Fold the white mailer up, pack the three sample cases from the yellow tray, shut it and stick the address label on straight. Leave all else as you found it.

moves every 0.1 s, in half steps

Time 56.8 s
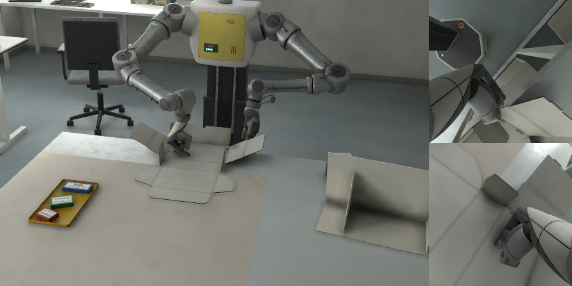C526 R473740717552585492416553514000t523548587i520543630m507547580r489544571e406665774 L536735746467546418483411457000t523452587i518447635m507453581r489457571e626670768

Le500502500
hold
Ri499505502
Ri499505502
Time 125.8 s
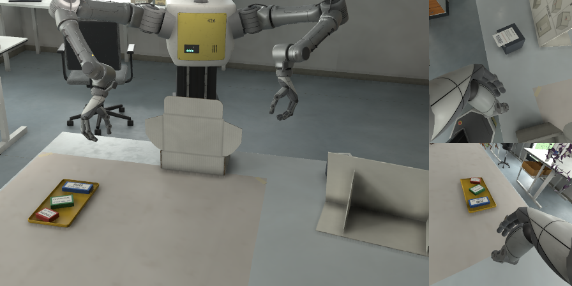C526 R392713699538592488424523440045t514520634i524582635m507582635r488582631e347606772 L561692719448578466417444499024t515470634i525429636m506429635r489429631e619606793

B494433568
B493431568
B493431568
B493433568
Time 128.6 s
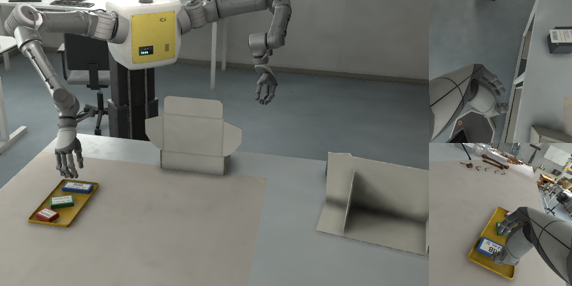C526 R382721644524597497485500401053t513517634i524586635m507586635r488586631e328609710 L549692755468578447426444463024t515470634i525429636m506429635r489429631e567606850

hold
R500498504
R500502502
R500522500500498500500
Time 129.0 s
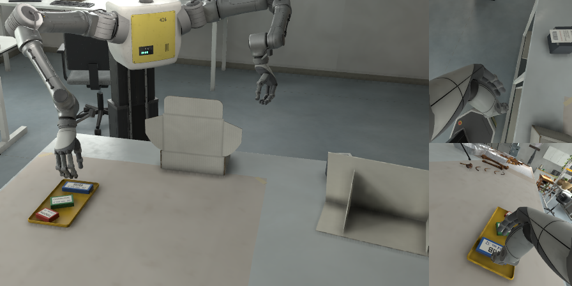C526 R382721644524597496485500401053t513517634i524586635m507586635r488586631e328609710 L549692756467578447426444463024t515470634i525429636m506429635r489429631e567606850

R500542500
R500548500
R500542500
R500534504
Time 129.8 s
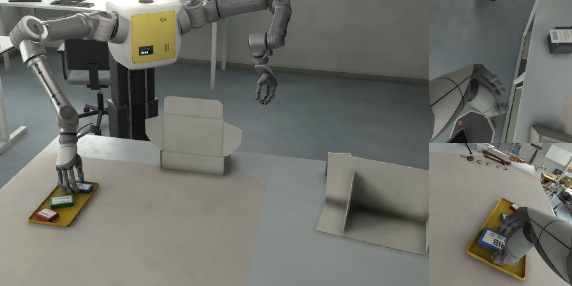C526 R382736644524597497486500401053t513517634i524586635m507586635r488586631e332618705 L549692756468578447426444463024t515470634i525429636m506429635r489429631e567606850

R500502504
hold
hold
R500498502500498500500t501505500i500497500m500496500r500497500
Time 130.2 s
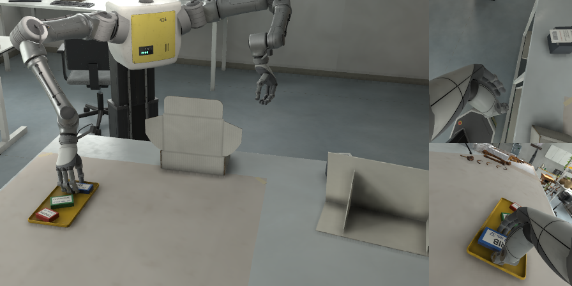C526 R382736644524597497486500401053t513517634i524586635m507585635r488586631e332619705 L549692756467578447426444463024t515470634i525429636m506429635r489429631e567606850

R500498502t501506500i500495500m500495500r500495500
Rt501506500m500495500
Rt501505500i500495500m500495500r500495500
Rt500500499i500498500m500499500r500495500
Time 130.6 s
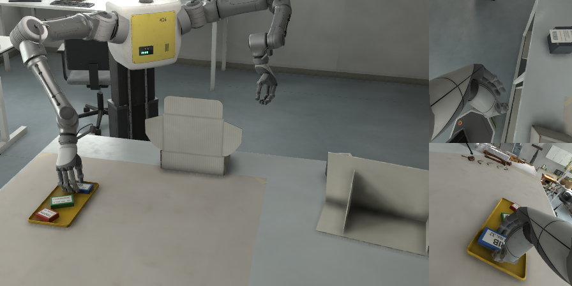C526 R382736644524597497487500401043t514522634i524581636m507580635r488580631e332619705 L549692756467578447426444463024t515470634i525429636m506429635r489429631e567606850

Rt500506499i500497500m500499500r500495500
Rt501514497i500494499m500498499r500499500
Rt501519496i500492498m500496498r500499500
Rt501517496r500498500
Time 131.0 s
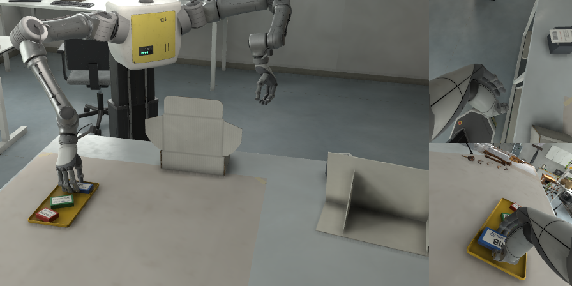C526 R382736644524597497487500401040t514523634i525580635m507580635r488580631e332619705 L549692756467578447426444463024t515470634i525429636m506429635r489429631e567606850

Rt501517497i499491498m500494499
Rt501517497
Rt501517497
Rt501517497
Rt501517497
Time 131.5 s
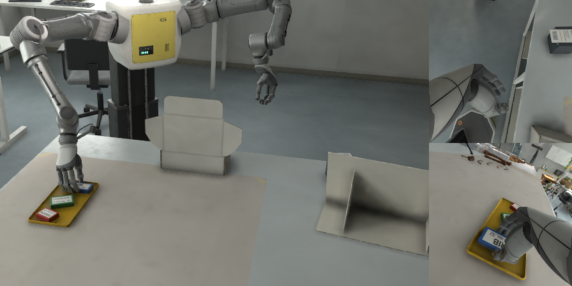C526 R382736644524597497487500401040t514523634i524580635m507580635r488579631e332619705 L549692756467578447426444463024t515470634i525429636m506429635r489429631e567606850

Rt501517497r500497499
R500500502t501517496
Rt501517496
Rt501517496r500498500
Rt501517496
Rt501517496
R500494502t501517496
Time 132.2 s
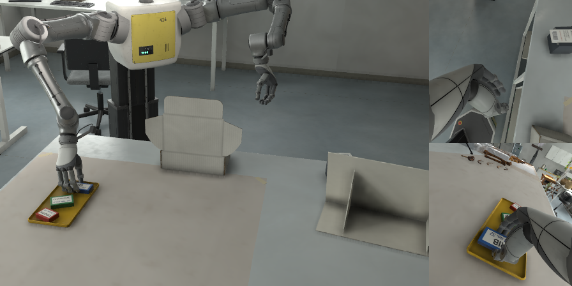C526 R382736644524597497487500401040t514523634i524580635m507580635r488579631e332619705 L549692756467578447426444463024t515470634i525429636m506429635r489429631e567606850

R500476502t501517496
R502450502500502500500t501517497
R506420504500506500500t501517497e489452515
R514400507500514500500t501517497r500497499e489444519
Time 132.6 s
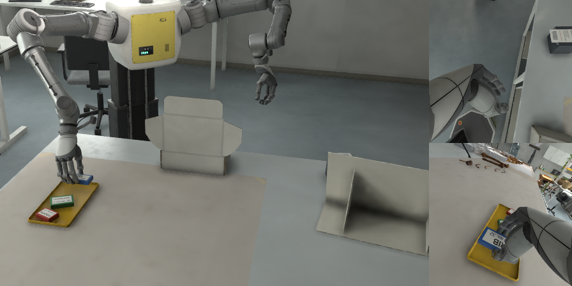C526 R383724644524597496483500401040t514523634i524580635m507580635r488580631e330613708 L549692755467578447426444463024t515470634i525429636m506429635r489429631e567606850

R527398518500524500500t501517496e491452517
R538406533500534500500t501517496e501460510
R544420552500538500500t501517496e510470503
R545432568500540502500t500517496
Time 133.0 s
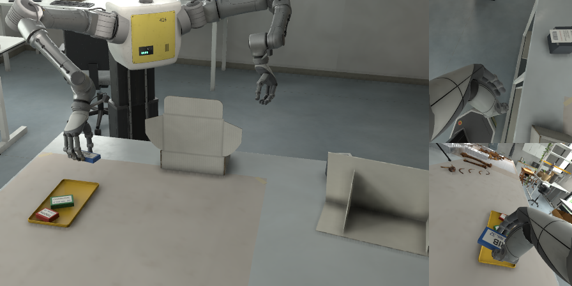C526 R390706651522597490460499409040t514523634i524580635m507580635r488579631e328604711 L549692756467578447426444463024t515470634i525429636m506429635r489429631e567606850

R544442584502540502500t500517496
R545450594502538500500t500517496
R545460600500536500500t500517496
R542466604500536500500t500517496
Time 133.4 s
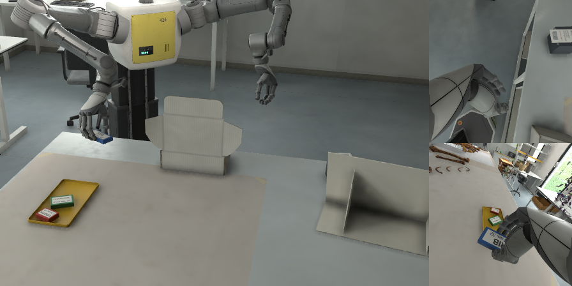C526 R399696670519597483436499423040t514523634i524580635m507580635r488579631e334600709 L549692756467578447426444463024t515470634i525429636m506429635r489429631e567606850

R540472605502534502500t500517496e577486468
R540478605502532502500t500517496e587488467
R544482606502532500500t500517497e599496467
R550486604502534500500t500517497e611504466
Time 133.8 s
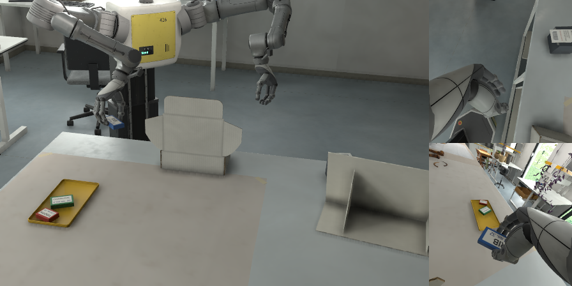C526 R408692692515597480419500441040t514523634i524580635m507580635r488579631e350598703 L549692756467578447426444463024t515470634i525429636m506429635r489429631e567606850

R563490595502536500500t500517496e629512468
R574498586502538500500t500517496e640520473
R587506573502538500500t500517496
R596510559502536500500t500517496
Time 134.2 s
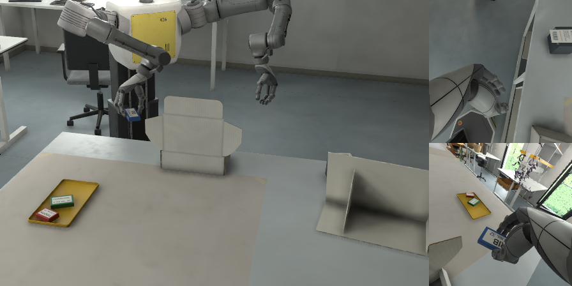C526 R424691708508597477406499465040t514523634i524580635m507580635r488579631e378601697 L549692756467578447426444463024t515470634i525429636m506429635r489429631e567606849

R603518542502534500500t500517496e640518509
R606522528500534500500t500517496e633514518
R609524512500532498500t500517496
R608528500500528498500t500517496
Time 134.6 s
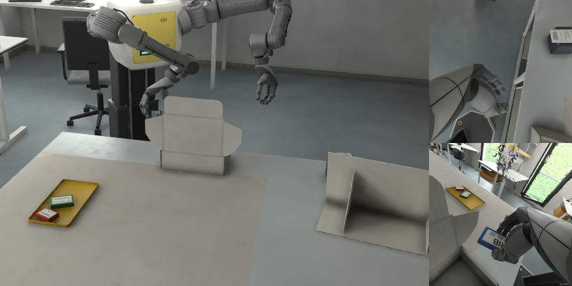C526 R447696713502597476401499488040t514523634i524580635m507580635r488579631e404605700 L549692756467578447426444463024t515470634i525429636m506429635r489429631e567606850

R605532488500526498500t500517496
R604532482500524496500t500517496
R602534476500522496500t500517496
R602536472498520498500t500517496
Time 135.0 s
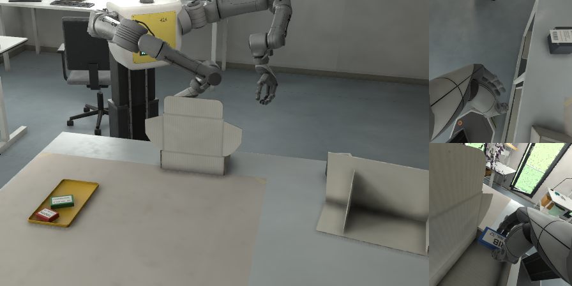C526 R469703708497597476400498506040t514523634i524580635m507580635r488579631e422616705 L549692756467578447426444463024t515470634i525429636m506429635r489429631e567606850

R601536468498520498500t500517496
R593534467498518496500t500517496
R556520480498510496500t500517497i500491499
Rt500517497
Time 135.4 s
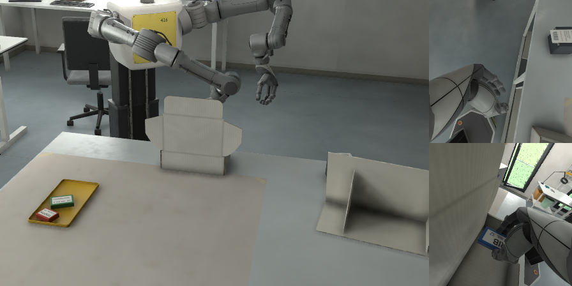C526 R485709703494597476401498517040t514523634i525580635m507580635r488579631e437627713 L550692756467578447426444463024t515470634i525429636m506429635r489429631e567606850

R498500500t499517496
Rt500517496
Rt500517496
Rt499517496
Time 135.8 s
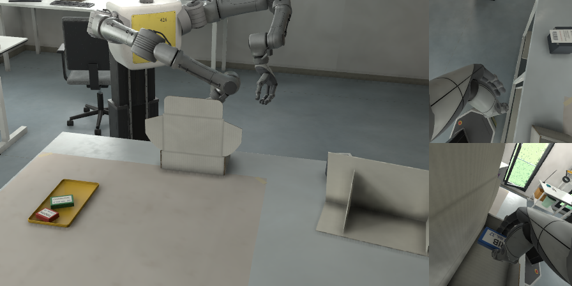C526 R484709703496597476401500516040t514523634i525579635m507580635r488579631e437627713 L549692756467578447426444463024t515470634i525429636m506429635r489429631e567606850

Rt499517496
R496498500t499517496
Rt499517496r501498500
R494498500t499517496
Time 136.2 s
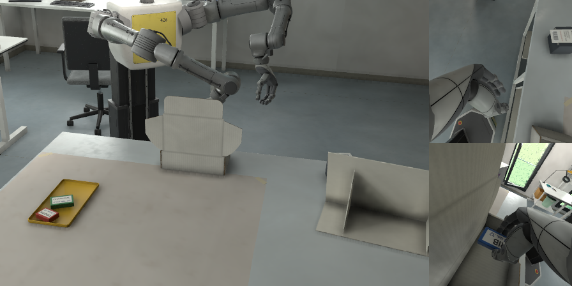C526 R484709702496597476401500516040t514523634i525579635m507580635r489580631e437626713 L549692756467578447426444463024t515470634i525429636m506429635r489429631e567606850

R496498500t499517496
Rt499517496
Rt499517496r500497499
R496512502t500517496
R496534502500502500500t500517496
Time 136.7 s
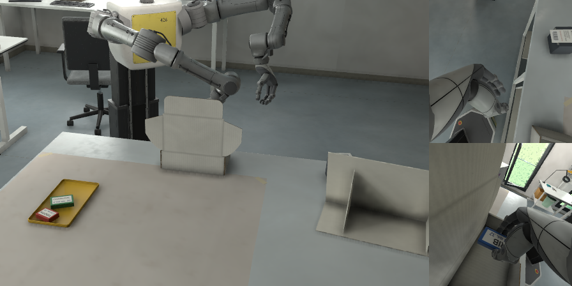C526 R484710702496597476401500516040t514523634i525579635m507580635r489579631e437627713 L549692756467578447426444463024t515470634i525429636m506429635r489429631e567606850

R494554502t500517496
R494562502t500517496r500498500
R496564502t500517496
R496564502t500517496
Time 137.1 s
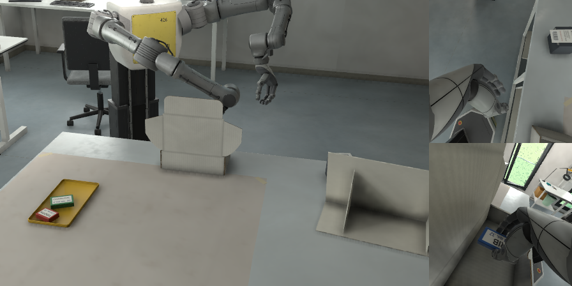C526 R484723702495597476401499517040t514523634i525580635m507580635r489580631e439636715 L549692756467578447426444463024t515470634i525429636m506429635r489429631e567606850

R496560502t500517496
R496552502t500517496r500497499
R496544502t500517496
R496532500t500517496
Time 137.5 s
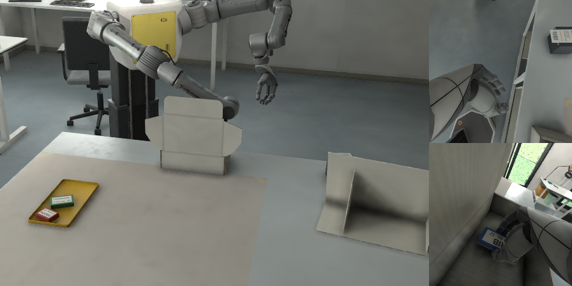C526 R484734702495597476401499517040t514523634i525580635m507580635r489580631e440645718 L549692756467578447426444463024t515470634i525429636m506429635r489429631e567606850

R496518502t500517496
Rt500517496r500498500
Rt500517496
Rt500517496
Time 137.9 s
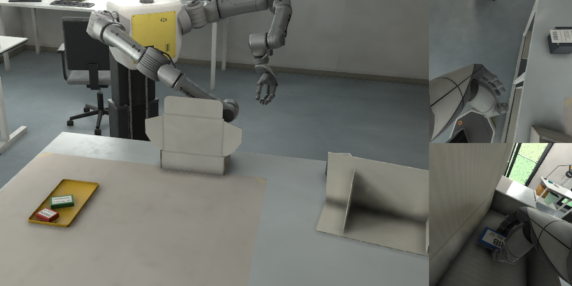C526 R484736703495597476401499517040t514523634i525579635m507580635r489580631e441646719 L549692756467578447426444463024t515470634i525429636m506429635r489429631e567606850

Rt500517496
Rt500509498i499496499m500497499r500499500
Rt500500501i500499500m500499500r500499500
Rt500499500i500501500m500501500r500501500
hold
Rt500500499i500502500m500502500r500502500
Rm500502500r500503500
Rt499496500i500505500m500506501r500507500
R496502500t499495500i500504500m500507501r500508501
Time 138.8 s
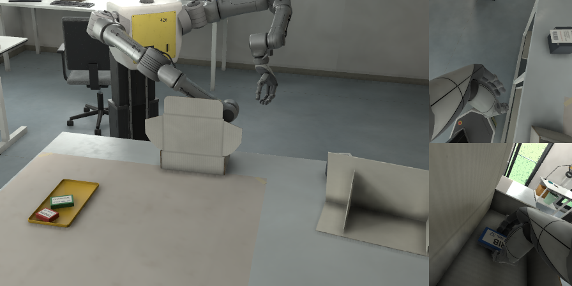C526 R484737702495597476401499517046t514520634i525582635m507582635r489582630e441646719 L549692756467578447426444463024t515470634i525429636m506429635r489429631e567606850

Rt499496500m499507501r499508501
Rm499507501r499506501
hold
Rr499505501
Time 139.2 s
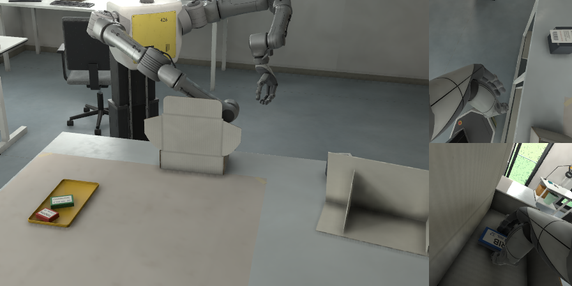C526 R484737702495597476401499517053t513516634i525585635m506586635r489587631e441646719 L549692756467578447426444463024t515470634i525429636m506429635r489429631e567606850

hold
hold
R496482502
R496460502r499503501
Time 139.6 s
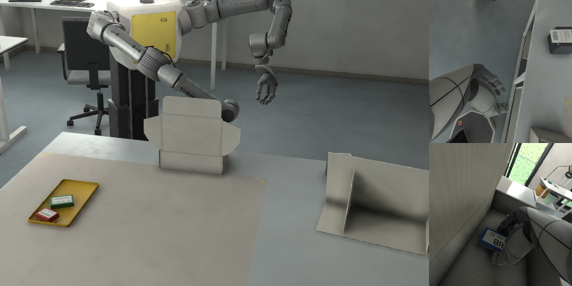C526 R484736702495597476401499517055t513516634i525585635m506589636r488590632e441646718 L549692756467578447426444463024t515470634i525429636m506429635r489429631e567606850

R496434502m500498500r500498500
R496418502m500496500r501496500
R498410502r501496500
R496416500
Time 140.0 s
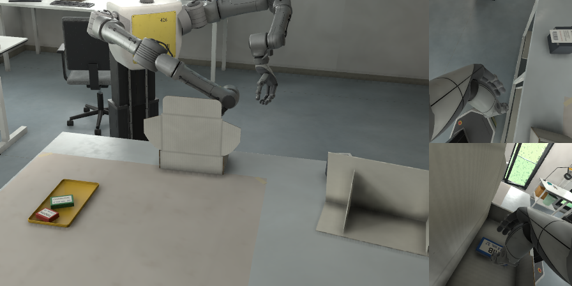C526 R484720703496597476401500517054t513516634i525585635m506586636r489587632e438634714 L549692756467578447426444463024t515470634i525429636m506429635r489429631e567606850

R496446500
hold
hold
hold
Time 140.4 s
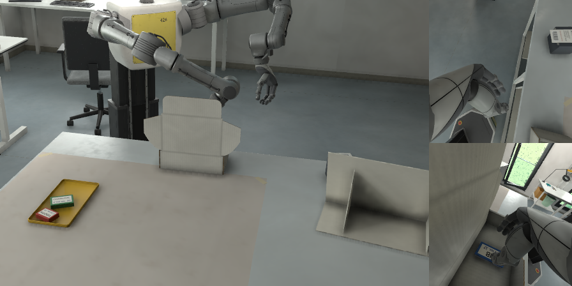C526 R484713702496597476401500517053t513516634i525585635m506586636r489586632e437630713 L549692756467578447426444463024t515470634i525429636m506429635r489429631e567606850

hold
hold
hold
R494498502
hold
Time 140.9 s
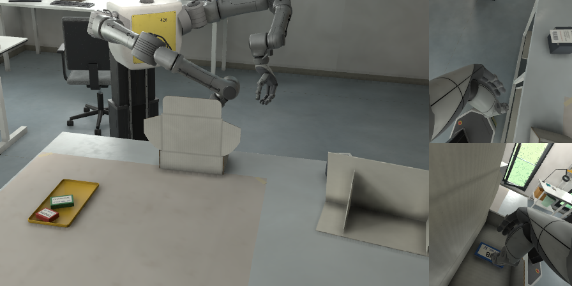C526 R484713702495597476401500517053t513516634i525585635m506586636r489586632e437630713 L549692756467578447426444463024t515470634i525429636m506429635r489429631e567606850

hold
hold
R455494515502498500500t499497500i500504500m500504500r500503500
R412488525504496500500t499493500i500507500m500507500r500507500
R390486528504494498500t498490500i500510500m500510500r500510500
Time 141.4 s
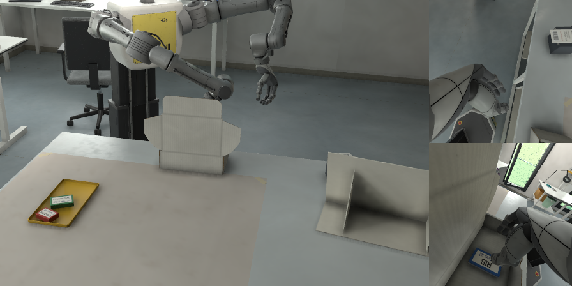C526 R476712705496597477401499515059t512513634i525589636m506589636r489589632e429627708 L550692756467578447426444463024t515470634i525429636m506429635r489429631e567606850

R390488528504492500500t498489500i500511500m500511500r500511499e427470460
R392488526506494502500t499491500i500509500m500508500r500509499e426468466
R394488524506494502500e426472470
R392488520506494502500r500502500e420480472
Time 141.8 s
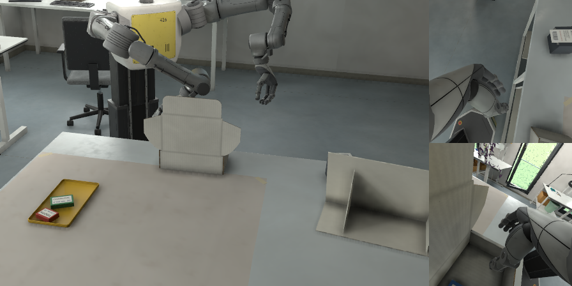C526 R453710710498598479400500510082t511502634i525600636m506600636r489601631e413619700 L549692756467578447426444463024t515470634i525429636m506429635r489429631e567606850

R389488514506492502500
R387488503506492502500
R388488495506492502500
R391488484506492502500
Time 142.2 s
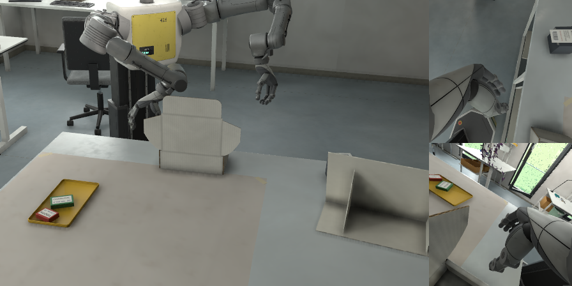C526 R431708711499598482400499503083t510501634i525601636m506600636r489601631e393614695 L549692756467578447426444463024t515470634i525429636m506429635r489429631e567606850

R396486470506492502500
R408486449506492502500
R421488432506490502500e409474505
R440490415506490502500e429478509
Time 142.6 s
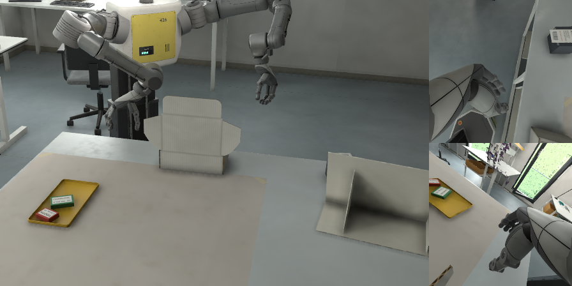C526 R412705701499599486400499497083t510501634i525601636m506600636r489601631e372609695 L549692756467578447426444463024t515470634i525429636m506429635r489429631e567606850

R455492404504492502500e447486508
R466496397502492500500e461494507
R468500397502492500500
R466506399502492500500
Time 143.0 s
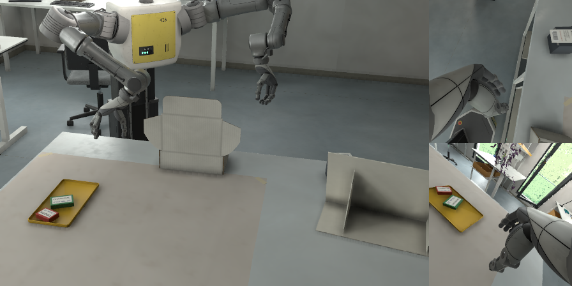C526 R403705681499599490400498490083t510501634i525601636m506600636r489601631e361607697 L549692756467578447426444463024t515470634i525429636m506429635r489429631e567606850

R464510399502492500500
R460514399502492500500
R457518402502492500500
R457520402502490500500
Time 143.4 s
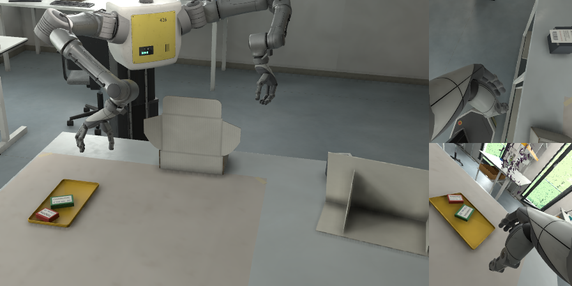C526 R395708660500600493401499485083t510501634i525601636m506600636r489601631e357610697 L549692756467578447426444463024t515470634i525429636m506429635r489429631e567606850

R457522402502490500500
R457524404502490500500
R455528408502492500500
R455530408502492500500
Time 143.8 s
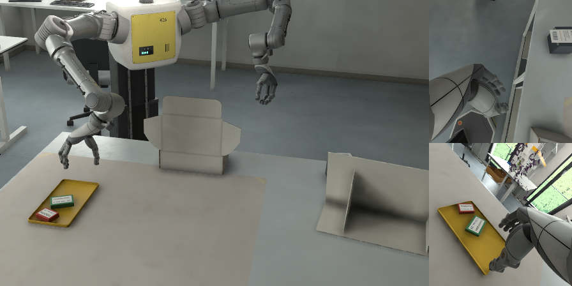C526 R386714639499600497402499478083t510501634i525601636m506600636r489601631e358616696 L549692756468578447426444463024t515470634i525429636m506429635r489429631e567606850

R455530408502490500500
R453532410502490500500
R456530416500492500500
R472518448498494500500
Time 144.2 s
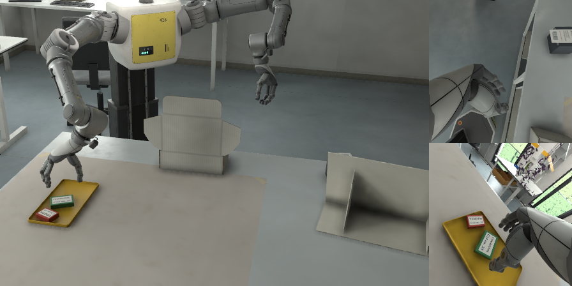C526 R376720620499600501404500473083t510501634i525601636m506600636r489601631e363628694 L549692755468578447426444463024t515470634i525429636m506429635r489429631e567606850

hold
R500498502
R502496504498500500500
hold
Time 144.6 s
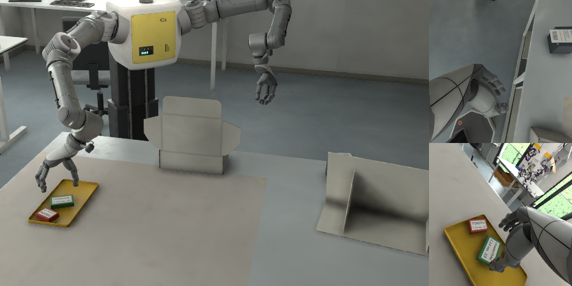C526 R374721618499600500404499471083t510501634i525601636m506600636r489601631e364629694 L549692756467578447426444463024t515470634i525429636m506429635r489429631e567606850

hold
hold
hold
R502496504
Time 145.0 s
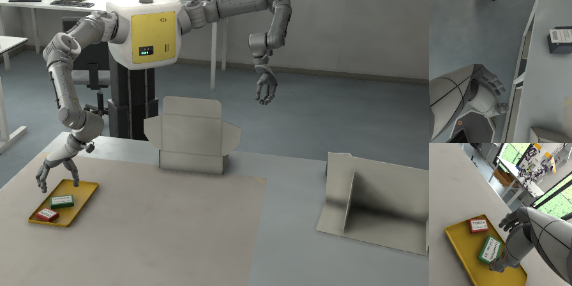C526 R375721618499600500404499471083t510501634i525601636m506600636r489601631e364629694 L549692755467578447426444463024t515470634i525429636m506429635r489429631e567606850

R504496504
hold
hold
hold
R500522500
